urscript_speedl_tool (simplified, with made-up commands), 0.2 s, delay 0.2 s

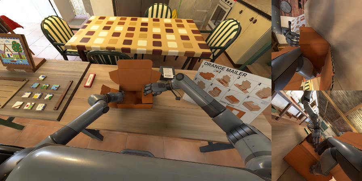R 98 594 397, -42 90 15, -91 -41 -6, 49, tips 17 14 124, 27 80 125, 6 79 125, -16 80 121. L -122 645 418, 2 66 75, -100 1 2, 0, tips 15 -38 123, 24 -52 125, 6 -52 124, -13 -52 121. Base. Head 6 54. Camera 669, 0 81 58, 100 0 0

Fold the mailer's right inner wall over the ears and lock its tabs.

right: speedl(in_tool([-0.012, -0.009, 0.036, 0.53, -0.43, -0.15]), a=5)
right: rq_move(128)
right: set_thumb([0.000, 0.000, 0.000])
right: set_index([0.000, 0.001, -0.005])
right: set_middle([0.000, -0.013, 0.001])
right: set_ring([0.001, -0.010, 0.000])
left: speedl(in_tool([0.000, 0.000, 0.000, 0.00, 0.00, 0.00]), a=5)
left: rq_move(255)
left: set_thumb([0.000, 0.000, 0.000])
left: set_index([0.000, 0.000, 0.000])
left: set_middle([0.000, 0.000, 0.000])
left: set_ring([0.000, 0.000, 0.000])
set_base([0.000, 0.000, 0.00])
set_head([0.00, 0.00])
